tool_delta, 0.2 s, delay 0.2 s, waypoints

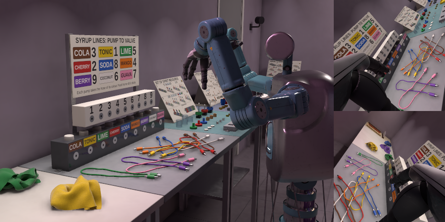R 255 137 2055, -11 98 -15, -73 -19 -66, 96, tips 15 -12 123, 21 106 124, 4 106 125. L 102 137 1330, -5 98 19, 40 19 -90, 96, tips 15 12 123, 21 -106 124, 4 -106 125. Base. Camera 520, 0 18 98, 100 0 0

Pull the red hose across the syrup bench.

R500493532500500500500t500500500 L500507533500500500500
